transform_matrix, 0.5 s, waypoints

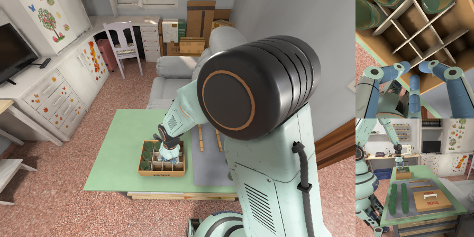R 315 272 919, -1 7 -100, 41 -91 -7, 17, tips 0 -17 146, 14 8 146, -14 8 146. Base. Camera 45 214 1567, 64 4 -77, 6 -100 0
matrix: 0.912 0.409 -0.013 0.315 0.409 -0.910 0.071 0.272 0.018 -0.070 -0.997 0.919; gripper: 0.017; thumb: 0.000 -0.017 0.146; index: 0.014 0.008 0.146; middle: -0.014 0.008 0.146
base: 0.000 0.000 0.000

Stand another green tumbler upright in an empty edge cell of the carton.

matrix: 0.799 0.602 -0.008 0.350 0.601 -0.798 0.034 0.081 0.015 -0.032 -0.999 0.919; index: 0.015 0.008 0.146
